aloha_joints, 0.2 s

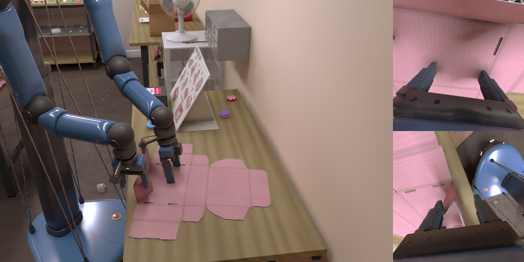R joints 1 7 88 15 -99 -108, 461 -168 827, -7 26 -96, -95 -31 -1, 66. L joints -29 19 63 -6 -76 46, 513 1 777, 13 4 -99, -28 96 0, 93. Torso joints 746. Base. Camera 1057 -952 1569, -37 79 -50, 91 42 -1
[-0.504, 0.331, 1.097, -0.101, -1.333, 0.808, 0.99, 0.026, 0.116, 1.531, 0.264, -1.725, -1.884, 0.71, 0.746, 0.000, 0.000, 0.000]

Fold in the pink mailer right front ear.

[-0.504, 0.336, 1.074, -0.103, -1.315, 0.807, 0.99, 0.005, 0.129, 1.514, 0.267, -1.725, -1.868, 0.32, 0.745, 0.000, 0.000, 0.000]
